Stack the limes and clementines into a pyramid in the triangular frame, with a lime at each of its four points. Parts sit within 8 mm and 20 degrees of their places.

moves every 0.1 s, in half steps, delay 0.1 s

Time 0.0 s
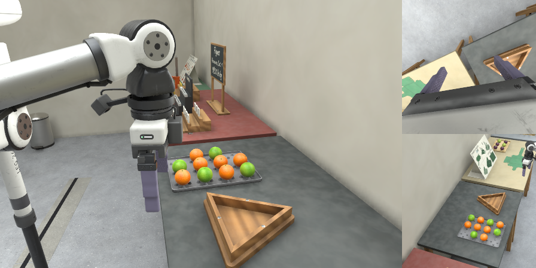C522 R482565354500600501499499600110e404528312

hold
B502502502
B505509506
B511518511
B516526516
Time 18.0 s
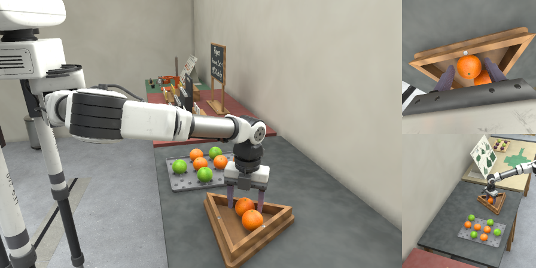C522 R529621414500600500595500469069e456537366

R501430508500502500500
R495418535500508500500
R489426565500516500500
R485452593500520500500
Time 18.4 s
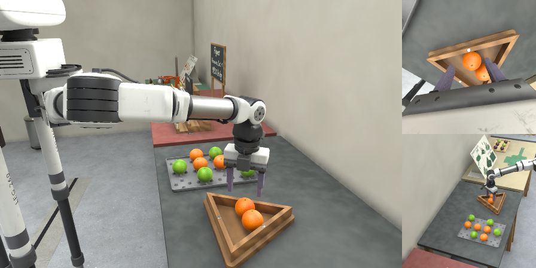C522 R528605421500600500593500464069e456528369

R483478608500522500500
R481494612500522500500
R481498614500522500500
R481498614500520500500
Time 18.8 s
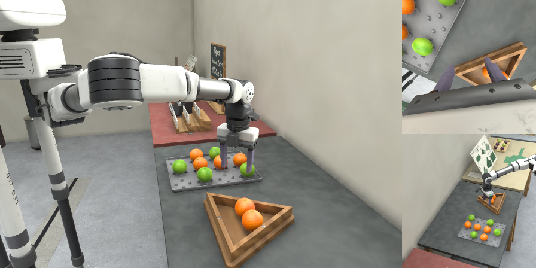C522 R525602441500600500587500451069e462525375

R481500614500520500500e553510554
R481500614500522500500e555528554
R481502614502522500500
R483504614502522500500
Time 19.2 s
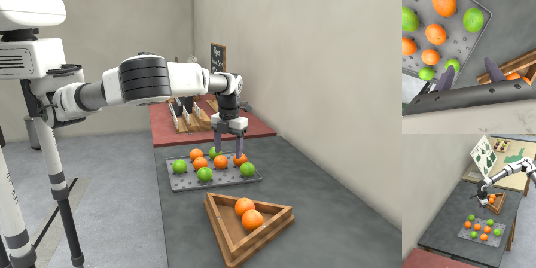C522 R520602465500600500578500438069e473526387

R483512608500522500500
R485530589500518498500
R489544565500512498500
R495532535502506500500
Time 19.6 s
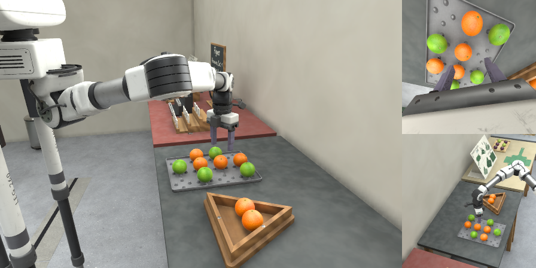C522 R516607486500600499569500427069e483528403

R499512512502502500500
hold
hold
R500534500
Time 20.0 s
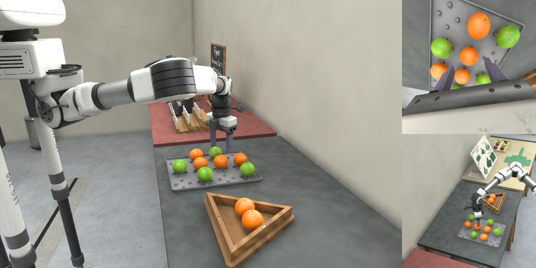C522 R516609489500600500567500426069e485530406

R500566500
R500576498
R500562498
R498534500
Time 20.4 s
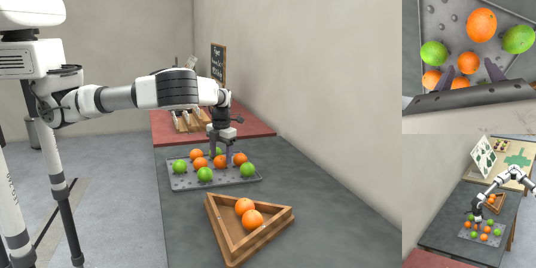C522 R516623488500600500567500426069e487537407

R498512500
hold
hold
R500498500500500500481
hold
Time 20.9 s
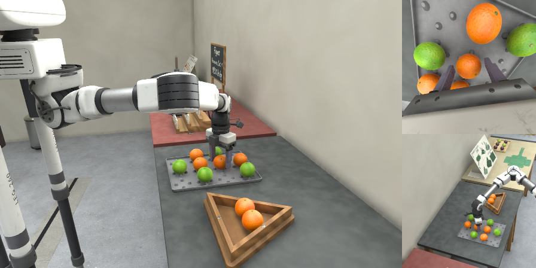C522 R516625488500600500568500426069e487537407

hold
hold
hold
hold
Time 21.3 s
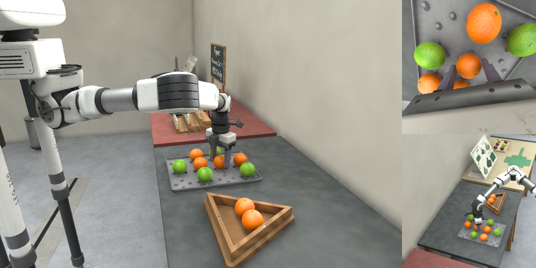C522 R516624488500600500568500426054e487537407

hold
hold
R500494500
R502466500
R502434498500502500500
